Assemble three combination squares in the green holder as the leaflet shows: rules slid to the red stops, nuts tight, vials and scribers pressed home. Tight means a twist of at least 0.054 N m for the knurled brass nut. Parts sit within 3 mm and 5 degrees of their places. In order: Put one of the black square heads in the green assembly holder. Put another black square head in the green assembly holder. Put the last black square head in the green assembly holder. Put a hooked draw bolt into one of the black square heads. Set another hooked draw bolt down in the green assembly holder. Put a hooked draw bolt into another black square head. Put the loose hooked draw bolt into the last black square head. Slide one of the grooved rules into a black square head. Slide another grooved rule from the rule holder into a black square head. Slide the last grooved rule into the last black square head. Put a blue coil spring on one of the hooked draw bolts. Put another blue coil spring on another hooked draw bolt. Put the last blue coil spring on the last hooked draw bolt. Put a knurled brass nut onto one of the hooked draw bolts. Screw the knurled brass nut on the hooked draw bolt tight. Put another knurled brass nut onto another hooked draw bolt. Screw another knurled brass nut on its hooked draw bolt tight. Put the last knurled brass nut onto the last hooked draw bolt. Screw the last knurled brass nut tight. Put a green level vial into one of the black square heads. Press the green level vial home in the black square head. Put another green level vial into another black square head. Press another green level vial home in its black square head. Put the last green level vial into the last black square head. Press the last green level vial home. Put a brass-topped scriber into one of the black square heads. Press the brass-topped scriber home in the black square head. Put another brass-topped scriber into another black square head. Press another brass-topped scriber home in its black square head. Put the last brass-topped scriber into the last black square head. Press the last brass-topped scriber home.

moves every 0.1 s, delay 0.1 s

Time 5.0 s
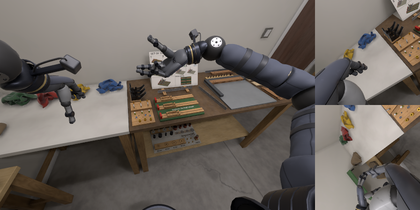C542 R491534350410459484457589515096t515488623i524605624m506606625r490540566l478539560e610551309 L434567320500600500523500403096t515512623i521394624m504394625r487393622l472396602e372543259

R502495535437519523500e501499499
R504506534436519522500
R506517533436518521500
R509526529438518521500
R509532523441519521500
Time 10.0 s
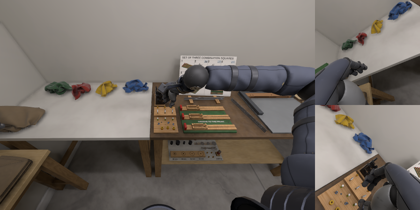C542 R515592354497600506460493592025t515527624i524567625m506566625r490540566l479539560e608541307 L392567287500600500524500403096t515512623i521394624m504394625r487393622l472396602e366555200

B544503577
B544503577
R499500500 B544503576
B542503573
B539503569
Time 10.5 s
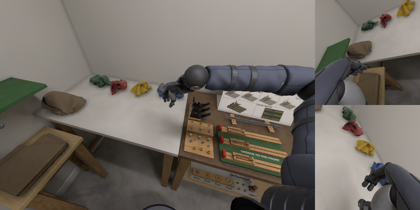C542 R515592354497600506460493592025t515527624i524567625m506566625r490540566l479539560e609541306 L392567286500600500524500403096t515512623i521394624m504394625r487393622l472396602e366555199

B536502562
B532502553
B526502545
R502499498 L501500499 B520501535
B514501523
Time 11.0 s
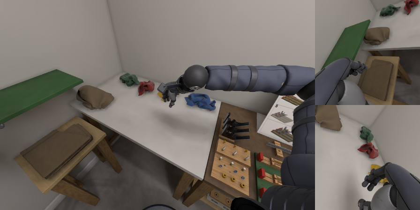C543 R515592354497600506460493592025t515527624i524567625m506566625r490540566l479539560e607541309 L392567286500600500524500403096t515512623i521394624m504394625r487393622l472396602e366555198

R502499498 L502499499 B507501513
R502499499 B502501502
B500501491
B500501482
B500501472
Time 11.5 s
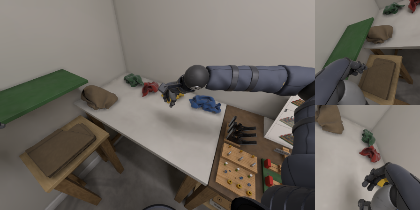C542 R515592354497600506460493592025t515527624i524567625m506566625r490540566l479539560e605541312 L392567287500600500524500403096t515512623i521394624m504394625r487393622l472396602e366555197

R501501501 L501500502 B500501462
B500501453
B500501446
R502500499 B500501439
L501500500 B500501433
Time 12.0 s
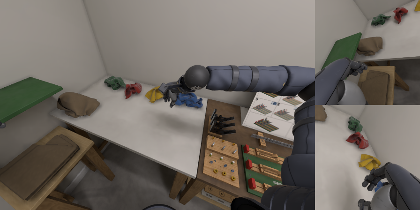C542 R515592354497600506460493592025t515527624i524567625m506566625r490540566l479539560e604542313 L392567287500600500523500403096t515512623i521394624m504394625r487393622l472396602e366555195

B500501428
L501500501 B500501424
B500501421
B501501420
B501501420
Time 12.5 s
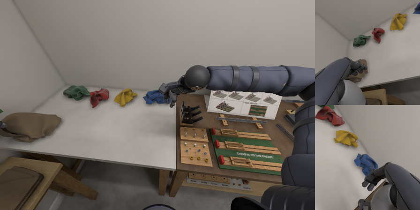C542 R516592354497600506460493592025t515527624i524567625m506566625r490540566l479539560e604542314 L392567287500600500523500403096t515512623i521394624m504394625r487393622l472396602e366555194

B501501420
B500501422
B501501426
B501501431
B501501436
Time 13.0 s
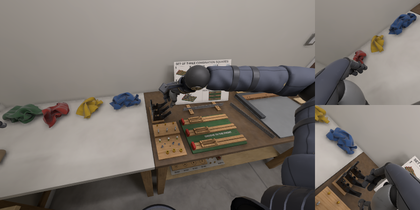C542 R516592354497600506460493592025t515527624i524567625m506566625r490540566l479539560e604542313 L392567287500600500523500403096t515512623i521394624m504394625r487393622l472396602e366555195

L499500500 B501501442
B501501451
B501501459
L499500499 B501501468
R499499500 L499500498 B500501477
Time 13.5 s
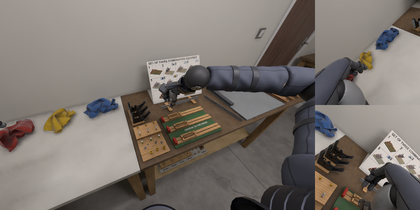C542 R516592354497600506460493592025t515527624i524567625m506566625r490540566l479539560e605542312 L392567287500600500523500403096t515512623i521394624m504394625r487393622l472396602e366555197

B500501487
R498500499
L499500499
R499500500
hold
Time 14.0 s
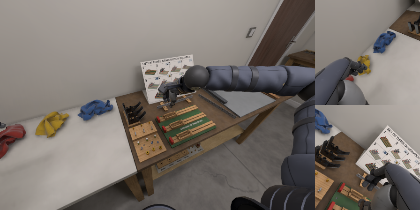C542 R515592354497600506460493592025t515527624i524567625m506566625r490540566l479539560e606542311 L392567287500600500524500403096t515512623i521394624m504394625r487393622l472396602e366555198

hold
hold
hold
hold
R485507509 B500500500
R469514517
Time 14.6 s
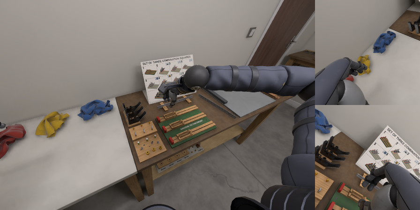C542 R515592354497600506460493592025t515527624i524567625m506566625r490540566l479539560e606542311 L392567287500600500524500403096t515512623i521394624m504394625r487393622l472396602e366555198

R459519523499499499500
R457520525
R457520525e456506522
R457520524e454507519
R457520524500499500500e454510516
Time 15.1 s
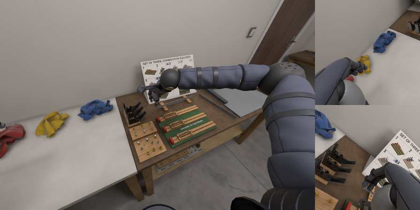C542 R495601366498600505460495591025t515527624i524567625m506566625r490540566l479539560e585544324 L392567287500600500524500403096t515512623i521394624m504394625r487393622l472396602e366555198

R457521524e454514513
R456521525e451513510
R457522525500500500500
R457522525
R459522524500499500500
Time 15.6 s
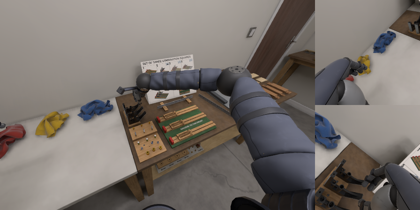C542 R471613379499600504459496591025t515527624i524567625m506566625r490540566l479539560e559551331 L392567287500600500524500403096t515512623i521394624m504394625r487393622l472396602e366555198

R465524520
R473524516
R485516509
hold
hold
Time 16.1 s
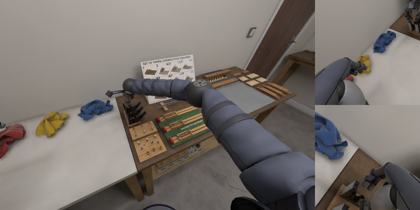C542 R455624388499600503458497591025t515527624i524567625m506566625r490540566l479539560e537561329 L392567287500600500524500403096t515512623i521394624m504394625r487393622l472396602e366555198

hold
hold
hold
R500509501
R501518501
